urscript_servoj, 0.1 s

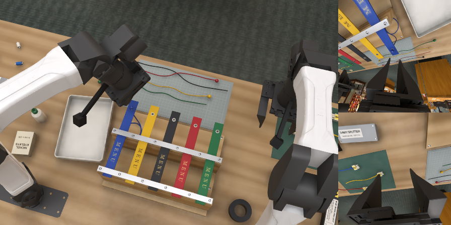R joints 1 24 76 80 91 1, 396 -296 116, 1 -2 -100, 0 100 -2, 75. L joints 35 7 86 67 90 -1, 339 105 170, 28 -20 -94, 58 81 0, 22. Camera 22 -105 917, 39 11 -92, 28 -96 1
servoj([0.0206, 0.4192, 1.3264, 1.3906, 1.5941, 0.0173]) # right
rq_move(0) # right
servoj([0.6104, 0.1137, 1.5012, 1.1731, 1.5669, -0.0129]) # left
rq_move(180) # left

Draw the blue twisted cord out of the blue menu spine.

servoj([0.6224, 0.1196, 1.5257, 1.1376, 1.5701, -0.0041]) # left
